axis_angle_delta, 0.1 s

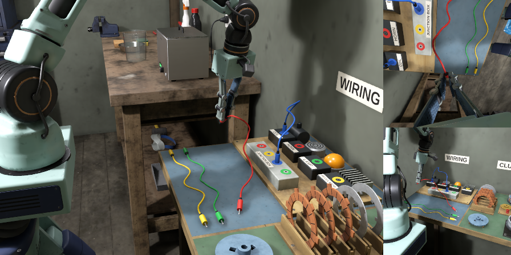R 508 193 132, -8 19 -98, -93 -37 0, 10. Base. Camera 190 -764 516, 21 90 -39, 97 -23 -1

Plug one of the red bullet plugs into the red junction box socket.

position: 1.6 -0.8 0.7; rotation: -0.78 -0.35 0.52 9.6; gripper: 0.0
